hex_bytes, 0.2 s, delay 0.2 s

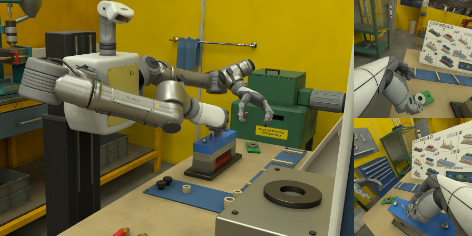R 135 352 1310, 18 62 76, 97 2 -25, 3, tips 16 36 134, 17 63 135, 7 49 68, -11 46 60. L 294 386 1553, -14 71 -69, -98 0 19, 68, tips 12 -9 134, 25 -93 136, 6 -93 135, -11 -93 132. Base. Camera 484, 1 24 97, 100 -3 0

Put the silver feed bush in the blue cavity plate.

7CA7FC82A800800800FFF800800800800800800800800800800800800800800800800800800584800800800800800800800800800800800800800800800
